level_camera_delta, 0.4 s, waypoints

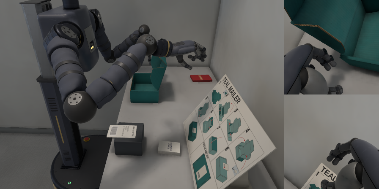R 207 307 768, 60 79 13, 77 -61 17, 39, tips 15 20 124, 23 74 126, 7 74 126, -10 40 66, -21 39 60. L 68 511 1263, -1 100 -1, -68 0 74, 40, tips 15 -19 124, 23 -74 125, 6 -75 125, -10 -40 66, -22 -39 59. Base. Camera 1380, -1 51 86, 100 1 0

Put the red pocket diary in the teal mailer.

R500584500500500500499t500500500i501500500m500500500r500500499l500500500 L500583500500500500501t500500500m500500500r500500500l500500500 B500500500
